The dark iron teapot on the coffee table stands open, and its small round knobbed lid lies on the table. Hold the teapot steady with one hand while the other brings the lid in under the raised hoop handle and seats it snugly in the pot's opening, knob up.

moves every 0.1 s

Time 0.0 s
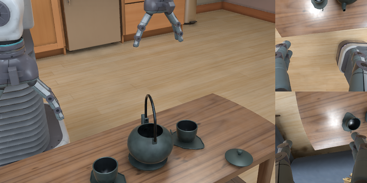C528 R438589389500600500593500536126t500425646i512574647m488574647e342540397 L516578484500600500407500464126t500575645i512426647m488426647e494544576

R499498501 L499498501
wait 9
Re501493500
Re500481498
Re500471498
Re501469499
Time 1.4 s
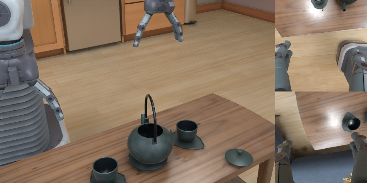C528 R438590389499600500593500536126t500425646i512574647m488574647e341534396 L516578484500600500407500464126t500575645i512426647m488426647e494544576

Re503468501 L499498500
Rt500501500i500499500m500499500e504469503 Lt500499500i500501500m500501500
R499499501501501499500t500506500i500494500m500494500e502478503 L500499499499500499500t500493500i500507500m500507500
R498499503501502497500t500512500i500488500m500488500 L501500499499500498500t500488500i500512500m500512500
R496501507503505495500t500511500i500489500m500489500 L503503496498501496500t500489500i500511500m500511500
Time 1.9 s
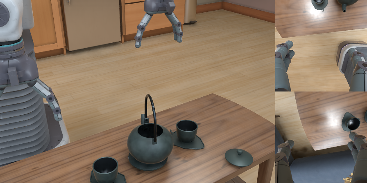C528 R437590389501600501594499535118t500432646i512567647m488567647e340521396 L517579484501600499407501464118t500568646i512433647m488433647e494544576

R495502510504508493500t500509499i500490499m500490499 L506505493497501494500t500491500i500511500m500511500
R494504513506510490500t500507500i500490500m500490500 L509508490495501492500t500493500i500511500m500511500
R494505516507512488500t500506500i500489500m500489500 L511510487493502489500t500495500i500511500m500511500
R493505516508513487500t500506500i500488500m500488500 L512512485492502488500t500495500i500511500m500511500
R493505516508513487500t500507500i500489500m500489500e471512493 L514513485492502487500t500493500i500511497m500511497
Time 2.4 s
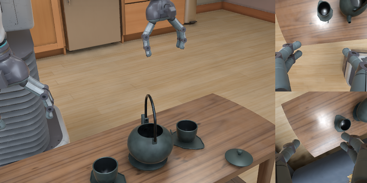C528 R436592396520598509597479516089t500444646i512550647m488550647e327525392 L522584478516598490407511466090t500557646i512450647m488450647e493544577

R493505516508513488500t500507500i500489500m500489500 L515513485492502487500t500492499i500511492m500511492
R494505517508513488500t500508500i500495500m500495500 L515514484491503487500t500491499i500509491m500509491
R494506517507513487500t500508500i500495500m500495500 L515515484491503488500t500491497
R493507516507513487500t500509500i500496500m500496500 L515515484491503488500t500491494i500503496m500503496e501496500
R493507517508514487500t500509500 L516515483490503488500t500491490e502494500
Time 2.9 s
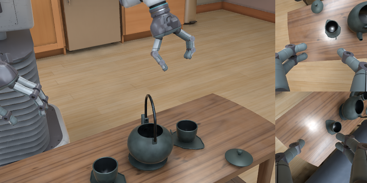C528 R433596404543589513590458489067t500456646i512539647m488539647e312532390 L531592469535590475409526467063t500543643i512463637m488463637e491544579

R494505516508513487500t500501500i500496500m500496500 L517515483490504488500t500495498i500502498m500502498e503497499
R493507517508513487500t500500499i500499500m500499500 L518517482490505488500t500502502i500500499m500500499
R493507517507513487500t500501500i500499500m500499500 L519516481489505489500t500500498
R493506518507514487500t500505499i500498499m500498499 L519516481489506490500t500498498i500501500m500501500
R494506518508514487500t500503500i500500499m500500499 L519517481489506491500t500500498i500499500m500499500
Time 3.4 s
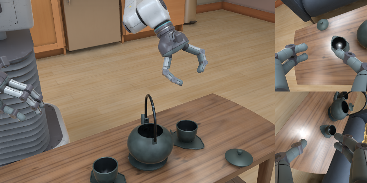C528 R431599413565575511573442463059t500460645i512536647m488536647e298545392 L541601459548576456413537469056t500538638i512465636m488465636e492544578

R494506518508513487500i500501500m500501500 L520518481489507492500t500499497
R494506517507513487500 L520517481488508492500i500499500m500499500
R494506517507513487500 L520517481488509493500e508508488
R494506517507513487500 L520517481489509494500e508513486
R494506517507513487500 L521517482489510495500e506520485
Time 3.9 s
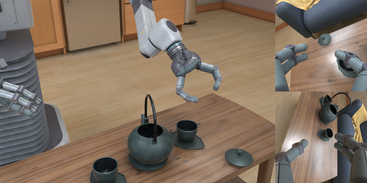C528 R429602421582558503548435441058t500462645i512537647m488537647e287568402 L551610448549559436414543473056t500537635i512464636m488464636e495549573

R494508518508514487500 L521517481489510496500
R495506517507514487500 L520516482489511497500
R495506518507513487500 L519515482489511497500
R495506518507513486500 L519516483490511498500
R495507518507514486500 L519516482490512499500
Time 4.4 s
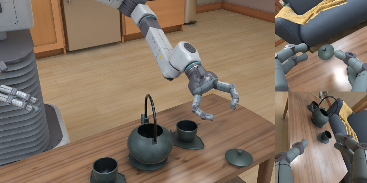C528 R427606430592538489517437424059t500462645i512537647m488537647e279593426 L561620437538543418412543482056t500537635i512464636m488464636e494566565

R495507518507514487500 L519515482491512499500
R495507518507513487500 L518515483491511499500
R495506517506512488500e497524574 L515510485492510499500
R495506515506511489500e500517572 L512509488493508499500
R496504512505509492500e503510562 L509505492495506499500
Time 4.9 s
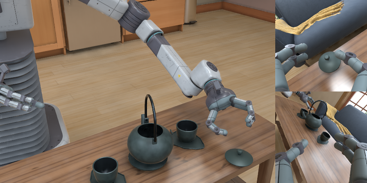C528 R425609438593521471486447417059t500462645i512537647m488537647e277608463 L570627429522530407410542493056t500537635i512464636m488464636e496576549

R497503508503506495500e504505544 L505503495497503500500
R498500504 L502499498499502500500
R499500502500501499500
hold
hold
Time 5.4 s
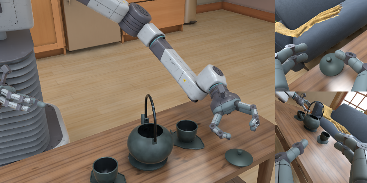C528 R425610440593518467479450416059t500462645i512537647m488537647e278609475 L571629427518528406409542495056t500537635i512464636m488464636e497577544

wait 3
R499497501 L499496501
hold
hold
L498498501
hold
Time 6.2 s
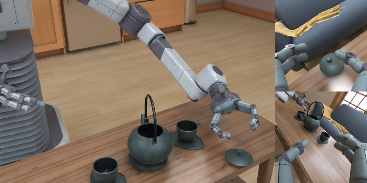C528 R425610440593518467479449416059t500462645i512537647m488537647e278609475 L571628427518528406409542495056t500537635i512464636m488464636e497577545

Lt500498497i500503496m500503496
R503499501 L499498500t500492495i500508495m500508495
R509500503 L499500499t500489496i500512496m500512496
R520502506e521507488 L499502498501501500500t500491497i500511498m500511498
R530505508500500501500e530509480 L498505496502502500500t500494499i500506499m500506499
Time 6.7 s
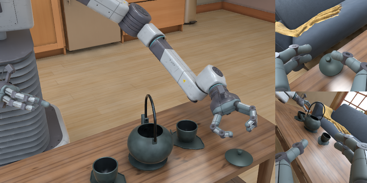C528 R429610441593518467479450416059t500462645i512537647m488537647e282611474 L571629427518528406409542496035t500527630i512475631m488475631e497577544

R540506509500499501500e540510480 L498507494502503500500i500504500m500504500
R546507512500499501500e547509484 L498510494502503501500t500495500i500500499m500500499
R549507514500499502500e551507487 L498510493502503501500t500495499i500500499m500500499
R550507514e552504487 L498510493503503500500t500501500i500501500m500501500
R549507513501499502500e552501488 L497509494503503500500t500502500i500502500m500502500
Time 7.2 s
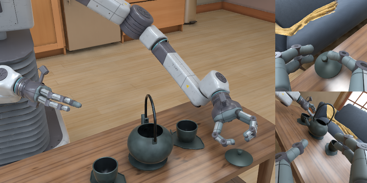C528 R452615447592520467481449416059t500462645i512537647m488537647e305615467 L571635423513532406409541502027t500521629i512478630m488478630e499578537

R550507512e552499495 L498509496502502500500t500501501i500501501m500501501
R549507513500499502500e551496503 L498507498t500498500i500501500m500501500
R548507513500499502500e549493507 L498506499500501500500t500499500
R543505512e545491503 L498504500
R536505510500499501500e538490493 L498504500
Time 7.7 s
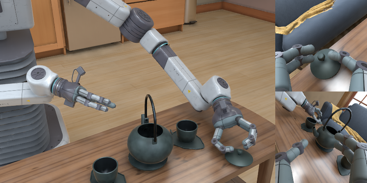C528 R478619453592522468483449416059t500462645i512537647m488537647e330612467 L570640422510534406409541505026t500522629i512479630m488479630e498580533

R523503506500499501500e526492491 L498502501
R514501503e517494495 L499500501
R506500503
L499498501
hold
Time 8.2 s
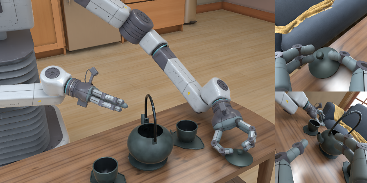C528 R486621455592523469485449416059t500462645i512537647m488537647e338610466 L570642422510534406409541505026t500522629i512479630m488479630e498580532

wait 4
L498497500
hold
R499498500
hold
hold
Lt500495500i500505500m500505500
hold
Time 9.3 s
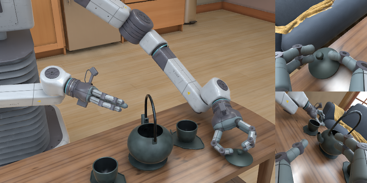C528 R485621455592523469485449416059t500462645i512537647m488537647e337610465 L570642421510534406409541505024t500521630i512480630m488480630e498580532

Li500505500m500505500
Lt500497500i500505500m500505500
Lt500497500i500505500m500505500
Lt500497500i500505500m500499500
Lt500496500i500505500m500498500
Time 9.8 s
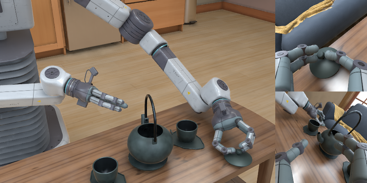C528 R485621455592523469485449416059t500462645i512537647m488537647e337610465 L570642421510534406409541505012t500516630i512487630m488486631e498580532

Lt500496500i500505500
Lt500499500i500505500
Lt500502500i500505500
Lt500499499i500500499m500502500
Lt500494497i500502498m500505498
Lt500498500i500502500m500502500
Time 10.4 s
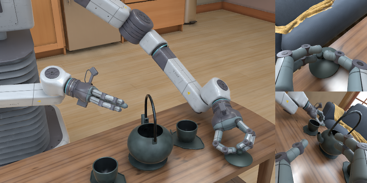C528 R485621455592523469485449416059t500462645i512537647m488537647e337610465 L570642421510534406409541505007t500513629i512494630m488485631e498580532

Lt500499500i500500501
Lt500495497i500502499m500505498
Lt500491494i500505496m500508496
Lt500489493i500507496m500510495
Lt500490493i500505497
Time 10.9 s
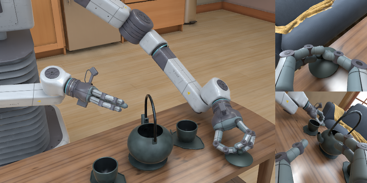C528 R485621455592523469485449416059t500462645i512537647m488537647e337610465 L570642421510534406409541505002t500511629i512500627m488484631e498580532

Lt500489493i500504499m500513494
hold
hold
Lt500489493i500503498m500514492
hold
Re503498493
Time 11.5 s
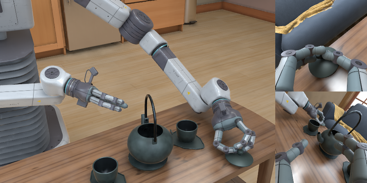C528 R485621455592523469485449416059t500462645i512537647m488537647e337610465 L570642421510534406409541505001t500510629i512501627m488484632e498580532

Re504496482
Re505493473
Re506492471
Ri500499500m500499500e507490471
R501499500t500505500i500495500m500495500e508492479 L499494501
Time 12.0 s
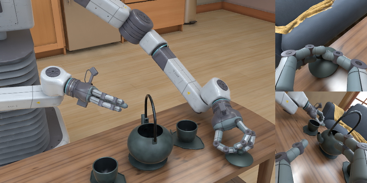C528 R485621455592523469485449416059t500462645i512537647m488537647e339607454 L570642421510534406409541505001t500510629i512501627m488484632e498580532

R504500499500500501500e509494490 L499489501
R510503498t500505500i500495500m500495500 L498479501500501500500
R515504495t500505500i500495500m500495500 L495469501500503500500
R519506494t500505500i500495500m500495500 L491467503500507500500
R520508494t500505500i500495500m500495500 L485474506500513500500
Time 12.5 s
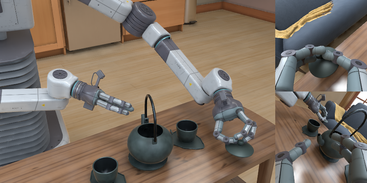C528 R491623453592524469485448416046t500468645i512531647m488531647e345604452 L569633422508534406409541508001t500510629i512501627m488484632e501574538

R521508494t500505500i500495500m500495500 L481482507500517500500
R519507493t500505500i500495500m500495500 L479486507500519500500t500489494m500515492
R515505495t500505500i500495500m500495500 L479488507500519500500
R510503497t500505500i500495500m500495500 L479488507500519500500
R505500499t500505500i500495500m500495500 L478488507500519500500
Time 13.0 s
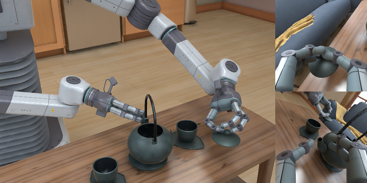C528 R500627450592524469485448416031t500476645i512524647m488524647e354600455 L559626425479534408415541534001t500510630i512501627m488484632e505567536

Rt500505500i500495500m500495500 L478488507500519500500
R500498500t500505500i500495500m500495500 L478488507500519500500
R499498500t500505500i500495500m500495500 L478489507500519500500
Rt500505500i500495500m500495500 L478489506500519500500
Rt500499500i500495500m500495500 L478489506500519500500
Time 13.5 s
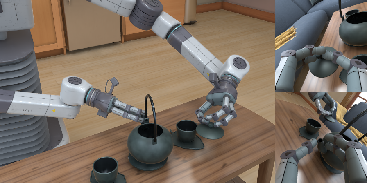C528 R501628449592524469485449416016t500483646i512516647m488516647e355599455 L547621429448534422433541562001t500510630i512501627m488484632e507566529

Rt500499500i500495500m500495500 L477488506500519500500
Ri500495500m500499500 L478488507500519499500
Ri500495500 L478489506500519499500
Ri500494500 L477489506500519500500i500504498m500516491
Rt500504499i500498499m500497499 L477488505500519500500
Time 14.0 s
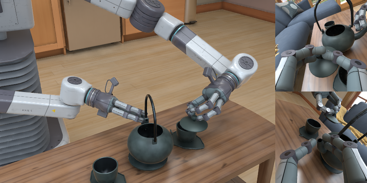C528 R501627449592524469485449416014t500481646i512511647m488514647e355599455 L537617432427535441455541579001t500510630i512501627m488484632e507565520

Rt500505498i500498498m500496498 L478488506500519500500
Rt500506498i500497498m500495499 L479489505500517500500
Rm500496499 L481490505500515500500
Rt500504499 L486492504500511500500
L490494503500508500500
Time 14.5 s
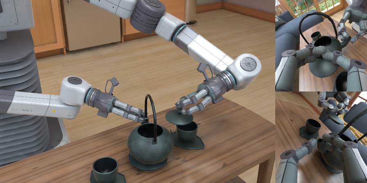C528 R501627449592524469485448416012t500482646i512511647m488513647e355599455 L527613435412534466481541589001t500510630i512501628m488484632e508564513

L493496502500505500500
hold
hold
hold
hold
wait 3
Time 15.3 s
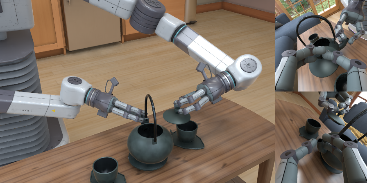C528 R501627449592524469485449416013t500482646i512511647m488513647e355599455 L526613435411534470485541590001t500510630i512501628m488484632e507564511

L493498499500501500500
L488499496500504500500
L481501492500507500500
L476502488500510499500
L473502487499510499500
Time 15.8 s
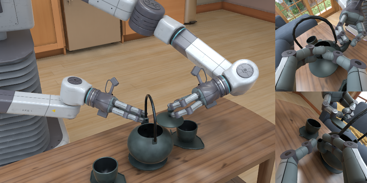C528 R501628449592524469485448416013t500482646i512511647m488513647e355599455 L519614432409534478493541591001t500510630i512501628m488484632e506565508

L473501489499508500500
L475501493500505500500
L479501496
L484502497
L487504498
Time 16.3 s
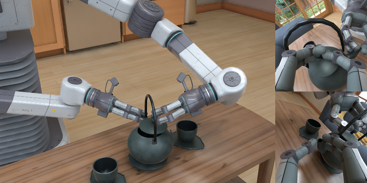C528 R501627449592524469485448416013t500482646i512511647m488513647e355599455 L508616428407535485501541591001t500510630i512501628m488484632e506566508

L492506500
L497506501
L499507501
L499508501
L499510502
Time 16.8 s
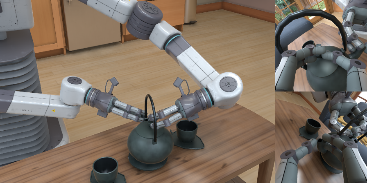C528 R501627449592524469485448416013t500482646i512510647m488513647e355599455 L506619427407534485501542591000t500509630i512501628m488483632e505568507

L499510502
L498507501
Lt500490493m500514494
hold
hold
L498506502t500495496i500502498m500508497
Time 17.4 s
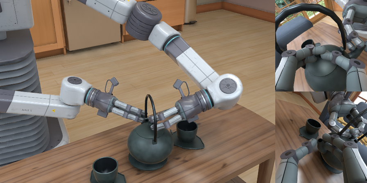C528 R501627449592524469485448416013t500482646i512511647m488513647e355599455 L507620428407535485501541591000t500508629i512501628m488484631e504568506

L498505502t500501500i500501500m500501500
L498503501i500499500m500499500
L498502501t500502500i500498500m500498500
L498501501t500503500i500498500m500498500
Lt500504500i500497500m500497500
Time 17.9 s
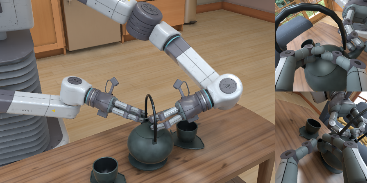C528 R501628449592524469485449416013t500482646i512511647m488513647e355599455 L507620428407535485501541591001t500509628i512499628m488482631e505568506

Lt500512501i500486501m500492499
Lt500519502i500481502m500488499
Lt500521503i500483502m500492499
L498501502t500518503i500489502m500498500
Lt500514503m500502500
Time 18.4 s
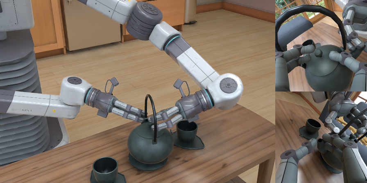C528 R501627449592524469485448416012t500482646i512511647m488513647e355599455 L507620428407535485501541591032t500525628i512480630m488472631e505568506

Rt500502499i500498499m500498499 L497501502m500504500
Rt500501500i500499500m500499500 L497498501m500504500
Rt500499500i500501500m500501500 L500496502t500504502
Rt500498500i500502500m500502500 L506493503t500500502
Rt500497500i500503500m500503500 L513491504t500496501
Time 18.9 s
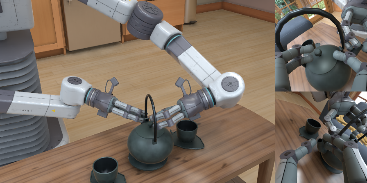C528 R501627449592524469485448416016t500481646i512512647m488514647e355599455 L509619428407535485501541591038t500532631i512478631m488477631e505568507

Rt500497500i500503500m500503500 L519491505499500500500t500492500
R497497501t500493500i500511500m500508500 L521491506499499500500t500493499
R492496503t500493500i500512500m500510500e495502496 L522488508500497500500t500495499
R484492505t500496500m500508500e487506495 L519484510500495500500t500497499
R476486507e479510494 L518480512500493500500
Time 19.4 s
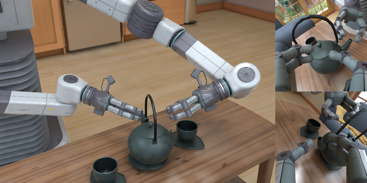C528 R497626450592524469485448416034t500473646i512524647m488525647e352601454 L520613431408534480496542591030t500524630i512478631m488477631e505565503

R472479508e475512494 L515479512500492500500
R471475509e476510493 L513481511500492500500
R475475507500500500500 L509485508500494500500
R483480505 L505489505500496500500
R490487503 L502494503
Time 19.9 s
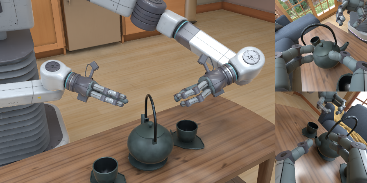C528 R486615454592525469486449415035t500473646i512525647m488525647e341605450 L526606435411534471487541590029t500524630i512478631m488477631e508562512

L500497502500499500500
hold
hold
hold
hold
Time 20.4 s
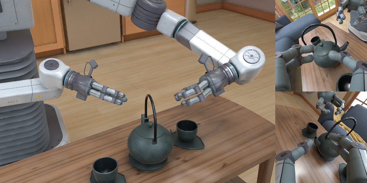C528 R485614454592524469485449415035t500473646i512525647m488525647e340606450 L527606435411534470486541590029t500524630i512478631m488477631e509562512

hold
hold
hold
hold
hold
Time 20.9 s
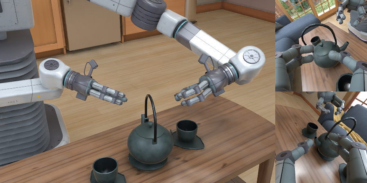C528 R486615454592524469485449415035t500473646i512525647m488525647e340606451 L527606435411534470486541590029t500524630i512478631m488477631e508562512

done
